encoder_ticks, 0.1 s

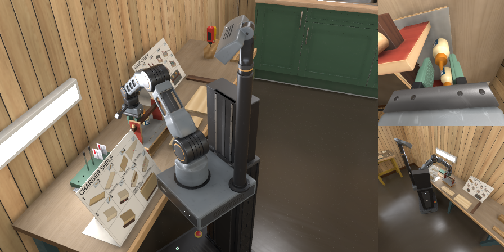R joints 91 40 91 0 49 61, 52 -505 159, 1 0 -100, 46 -89 0, 34. Torso joints 561. Base. Camera 709 927 1305, -45 -65 -61, -80 60 -5
3084,2501,3088,2052,2602,2743,34,561,0,0,2048

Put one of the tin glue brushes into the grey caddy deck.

3084,2475,3082,2052,2635,2743,34,561,0,0,2048
